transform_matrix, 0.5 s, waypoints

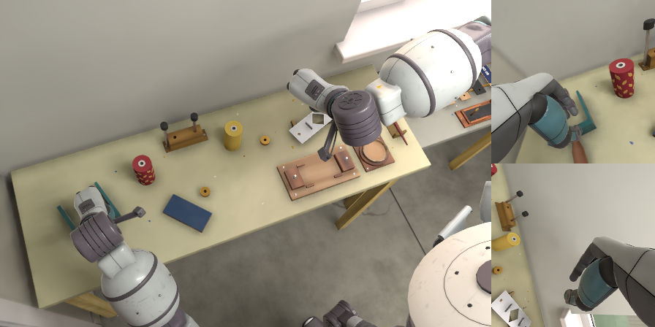R 591 -242 340, 19 -56 -81, 98 17 11, 9, tips 22 35 153, 24 75 154, 8 54 92. L 751 306 86, 0 -8 -100, -100 4 0, 23, tips 22 -36 152, 30 -78 153, 6 -81 153. Base. Camera 312 326 1237, 24 -32 -91, -66 -74 8
right matrix: -0.073 0.980 0.187 0.591 0.810 0.168 -0.562 -0.242 -0.582 0.111 -0.806 0.340; gripper: 0.009; thumb: 0.022 0.035 0.153; index: 0.024 0.075 0.154; middle: 0.008 0.054 0.092
left matrix: -0.040 -0.999 -0.001 0.751 -0.996 0.040 -0.082 0.306 0.082 -0.002 -0.997 0.086; gripper: 0.023; thumb: 0.022 -0.036 0.152; index: 0.030 -0.078 0.153; middle: 0.006 -0.081 0.153
base: 0.000 0.000 0.000

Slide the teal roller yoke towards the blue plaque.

right gripper: 0.008; thumb: 0.021 0.037 0.153; index: 0.023 0.079 0.154; middle: 0.008 0.054 0.093
left matrix: -0.040 -0.999 -0.001 0.752 -0.996 0.040 -0.082 0.306 0.082 -0.003 -0.997 0.060; thumb: 0.021 -0.033 0.154; index: 0.030 -0.082 0.154; middle: 0.006 -0.082 0.155
